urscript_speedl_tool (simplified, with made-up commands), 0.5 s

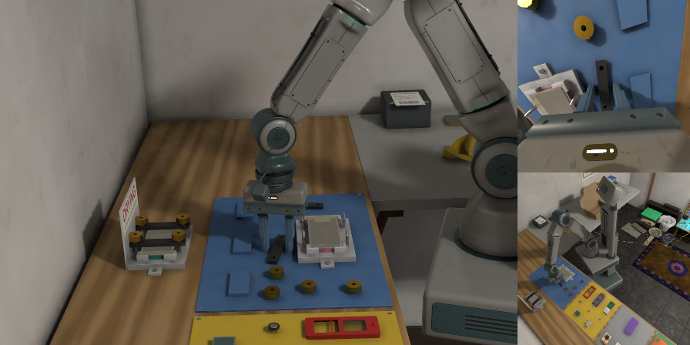R 4 666 1265, 0 100 0, -98 0 21, 34. Camera 1484, -2 38 92, 100 5 0

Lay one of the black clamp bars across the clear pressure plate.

speedl(in_tool([0.000, 0.000, 0.000, 0.00, 0.00, 0.00]), a=5)
rq_move(235)
